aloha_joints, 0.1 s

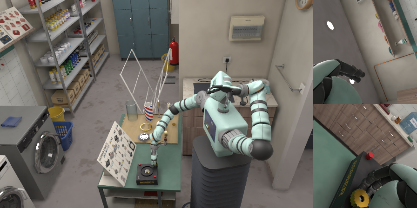R joints 37 43 -60 92 80 -50 -8, 420 -119 936, -1 -2 -100, 41 91 -2, 22, tips 12 23 104, 20 59 105, 5 57 104. L joints 160 93 -54 125 138 -133 52, 154 256 1711, 81 54 -21, -58 69 -44, 81, tips 13 10 103, 18 -89 104, 3 -90 105. Torso joints 443. Base. Camera 545 1124 2340, -11 -81 -57, -98 17 -6
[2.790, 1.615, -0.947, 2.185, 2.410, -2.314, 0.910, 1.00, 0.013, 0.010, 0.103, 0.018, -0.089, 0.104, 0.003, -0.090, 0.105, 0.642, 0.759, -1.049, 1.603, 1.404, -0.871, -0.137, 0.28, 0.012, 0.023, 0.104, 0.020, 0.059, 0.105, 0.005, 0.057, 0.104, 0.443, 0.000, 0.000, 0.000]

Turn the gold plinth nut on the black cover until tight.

[2.791, 1.615, -0.946, 2.180, 2.410, -2.315, 0.907, 1.00, 0.013, 0.010, 0.103, 0.018, -0.089, 0.104, 0.003, -0.090, 0.105, 0.481, 0.690, -0.917, 1.753, 0.871, -1.028, 0.616, 0.09, 0.014, 0.038, 0.099, 0.019, 0.052, 0.104, 0.005, 0.052, 0.103, 0.442, 0.000, 0.000, 0.000]
